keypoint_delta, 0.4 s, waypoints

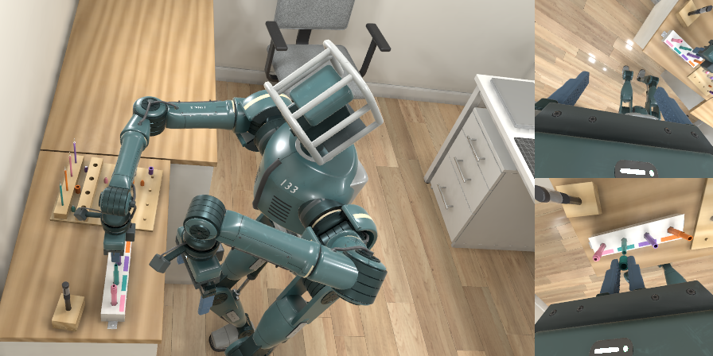R -150 1252 844, 0 100 0, -8 0 100, 14. L 39 978 612, 0 100 0, -42 0 91, 110. Base. Camera 1428, 14 72 68, 98 -19 0

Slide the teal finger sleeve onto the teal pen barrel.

R538524502442493512444493484 B500500500
